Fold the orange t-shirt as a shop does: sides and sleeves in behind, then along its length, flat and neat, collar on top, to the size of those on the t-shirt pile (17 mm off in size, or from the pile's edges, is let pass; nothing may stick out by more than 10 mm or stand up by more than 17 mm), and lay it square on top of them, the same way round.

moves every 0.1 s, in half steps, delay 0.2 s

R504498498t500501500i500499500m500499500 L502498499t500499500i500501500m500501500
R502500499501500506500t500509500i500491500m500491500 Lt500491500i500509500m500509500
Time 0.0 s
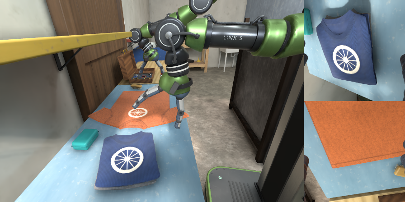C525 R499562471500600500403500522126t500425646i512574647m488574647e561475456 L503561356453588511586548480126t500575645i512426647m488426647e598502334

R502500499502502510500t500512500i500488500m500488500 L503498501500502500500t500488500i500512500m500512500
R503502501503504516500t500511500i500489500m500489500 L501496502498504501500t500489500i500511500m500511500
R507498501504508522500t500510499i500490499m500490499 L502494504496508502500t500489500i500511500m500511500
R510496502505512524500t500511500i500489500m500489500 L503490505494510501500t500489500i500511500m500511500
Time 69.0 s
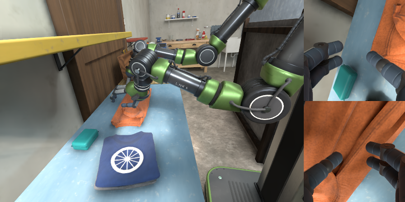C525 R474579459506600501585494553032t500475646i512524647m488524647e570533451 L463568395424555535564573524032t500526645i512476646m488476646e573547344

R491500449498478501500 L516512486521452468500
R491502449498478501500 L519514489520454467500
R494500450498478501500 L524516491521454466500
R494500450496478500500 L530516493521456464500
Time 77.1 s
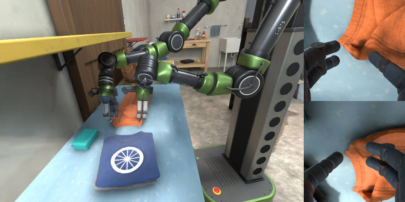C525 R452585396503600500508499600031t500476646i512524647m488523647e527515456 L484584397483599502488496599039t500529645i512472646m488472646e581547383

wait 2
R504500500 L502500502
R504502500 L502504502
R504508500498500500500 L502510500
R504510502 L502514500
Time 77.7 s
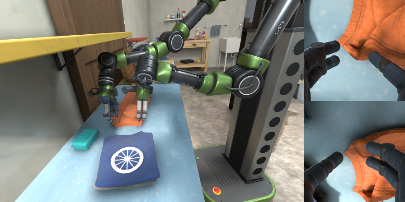C525 R452586396503600500508499600031t500476646i512524647m488523647e527515456 L484584398483599502488496599039t500529645i512472646m488472646e581547383

R504514502 L502518500
R504516502 L502520500
R504516502 L500520500500502502500
R504516502 L500518500
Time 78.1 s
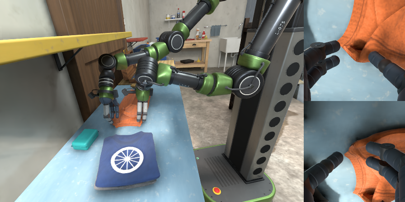C525 R453588396504600499509500600031t500476646i512524647m488523647e527515456 L484587397483599502488496599039t500529645i512472646m488472646e581547383

R504512502 L500514502
R504508502 L502508502
L502504502
hold
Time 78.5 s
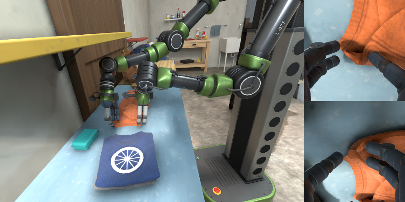C525 R453591396503600499509500600031t500476646i512524647m488523647e526514455 L484591397482598502489496599039t500529645i512472646m488472646e582548383

hold
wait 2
R502502502 L500500500
R502504502 L500502500
R502504502 L500504500
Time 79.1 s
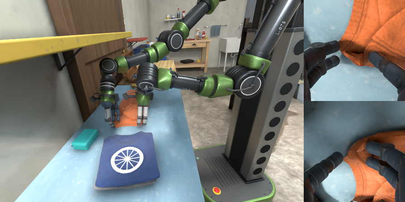C525 R453592396503600499508500600031t500476646i512524647m488523647e526514455 L484591397482598502489496599039t500529645i512472646m488472646e582548383

R504504500 L500506502
R504506502 L500506502
R504506502
L502504502
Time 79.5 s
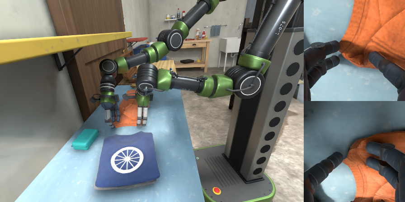C525 R453593396503600499509500600031t500476646i512524647m488523647e525513455 L484592397482598502489496599039t500529645i512472646m488472646e582547383

Ri500499500
R504504502 L500504500
hold
L500500500
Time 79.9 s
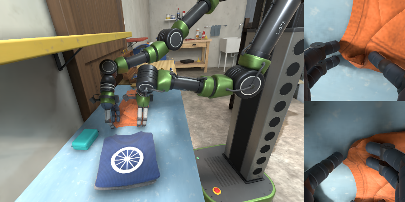C525 R453593396503600500509500600031t500476646i512524647m488523647e525512455 L484593398482598502489496599039t500528645i512472646m488472646e582547383

hold
Lt500500501m500500501
hold
Ri500499500
Rt500505500i500495500m500495500 Lt500494500i500505500m500505500
R504504506 L500502504
R506504508t500506500m500495500 L500502508t500494499m500505500
R506504510t500506500i500496500m500495500 L500502510t500494499i500505500m500505500
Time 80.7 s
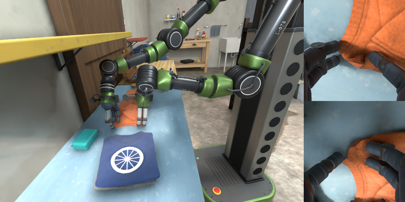C525 R453593396503600500509500600027t500478646i512522646m488522647e525512455 L484593397482598502489496599035t500526646i512474646m488474647e582547383

R506504510t500505500i500496500m500495500 L500504510t500494500m500505500
R504504510t500506500i500496501m500495500 L500502508i500504500m500505500
R504504510t500506500i500496501m500495500 L500502508t500495500i500505500m500505500
R504504508t500506500i500496501m500495500 L500504508t500495500m500505500
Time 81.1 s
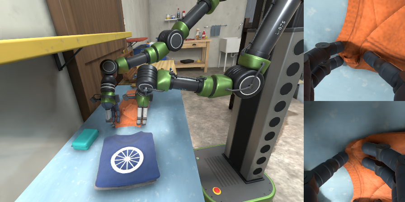C525 R453593397503600500508500600015t500484646i512517646m488516647e526514456 L483593399482598502489496599023t500520646i512479646m488479646e581547383

R506504508t500506500i500496500m500495500 L500504508t500495500i500505500m500505500
R506504510t500506500i500495500m500495500 L500504508t500495500i500505500m500505500
R506506510t500506500i500495500m500495500 L500504510t500495500i500505500m500505500
R504506510t500507499m500495500 L500504510t500495500i500505500m500505500
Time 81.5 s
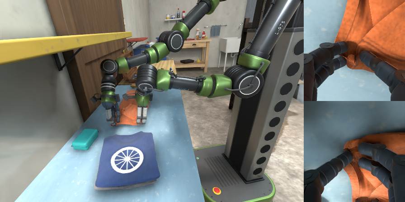C525 R453593398503600499508500600004t500491646i512513646m488511647e527516457 L483593400482598502489496599013t500515646i512484646m488484647e581547383

R504506510t500502499i500495500m500494500 L500504510t500495500i500505500m500505500
R504506508i500495500m500494500 L500504508t500495500i500505500m500506500
Ri500495500m500493499 L502504508t500494500i500505500m500506500
Ri500494500m500493499 Lt500494500i500505500m500507499
